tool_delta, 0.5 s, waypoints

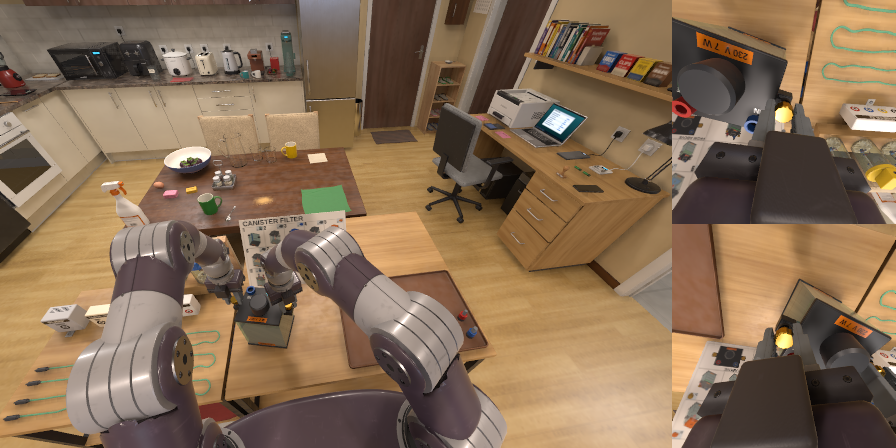R -149 729 396, 0 100 0, -87 0 -50, 26. L -321 727 415, 0 100 -2, -100 0 -4, 26. Base. Camera 1687, 0 69 72, 100 0 0

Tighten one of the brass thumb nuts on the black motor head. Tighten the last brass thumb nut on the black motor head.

R499501500499500547474 L500500500500500547474 B500500500
